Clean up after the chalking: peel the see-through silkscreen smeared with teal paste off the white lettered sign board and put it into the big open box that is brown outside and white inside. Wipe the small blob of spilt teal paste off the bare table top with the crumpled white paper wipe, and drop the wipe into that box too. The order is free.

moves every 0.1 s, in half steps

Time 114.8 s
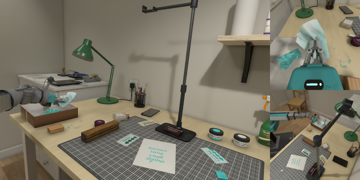C512 R405565462557530576580500440002e376551399

hold
hold
hold
hold
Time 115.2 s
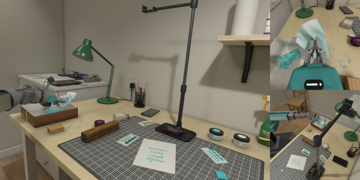C512 R405565462557530576580500440002e376551399

hold
hold
hold
hold
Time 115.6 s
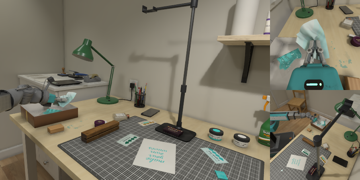C512 R405565462557530576580500440002e376551399

hold
hold
hold
hold
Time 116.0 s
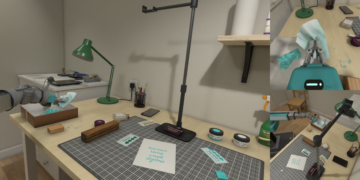C512 R405565462557530576580500440002e376551399

hold
hold
hold
hold
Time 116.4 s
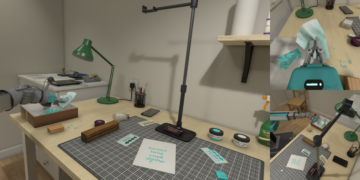C512 R405565462557530576580500440002e376551399

hold
hold
hold
hold
